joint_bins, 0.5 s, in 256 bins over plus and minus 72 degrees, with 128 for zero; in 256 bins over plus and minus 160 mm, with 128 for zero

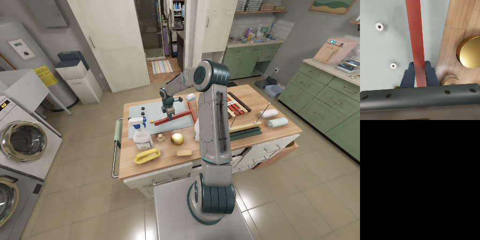R joints 16 43 32 97 -29 48 -72, 595 61 88, 0 0 -100, -98 -19 0, 19. Torso joints 595. Base. Head -14 48. Camera 0 131 725, 65 -16 -74, -24 -97 0

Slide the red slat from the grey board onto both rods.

145 112 134 125 139 145 112 21 128 128 128 128 128 128
